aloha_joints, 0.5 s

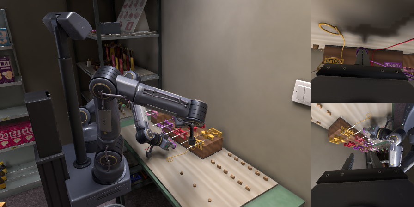R joints 27 -4 -10 101 35 83 -109, 369 -319 1081, 37 70 -62, -89 46 -1, 50. L joints -37 66 25 106 -109 76 137, 442 -125 845, 82 6 -57, -7 100 0, 0. Torso joints 451. Base. Camera -165 -977 1522, 47 80 -37, 86 -51 -2
[-0.651, 1.145, 0.429, 1.843, -1.907, 1.321, 2.386, 0.00, 0.478, -0.064, -0.182, 1.762, 0.604, 1.445, -1.909, 0.45, 0.451, 0.000, 0.000, 0.000]

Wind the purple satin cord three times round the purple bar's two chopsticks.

[-0.558, 1.006, 0.403, 2.050, -1.973, 1.281, 2.455, 0.00, 0.478, -0.064, -0.182, 1.762, 0.604, 1.446, -1.909, 0.45, 0.451, 0.000, 0.000, 0.000]
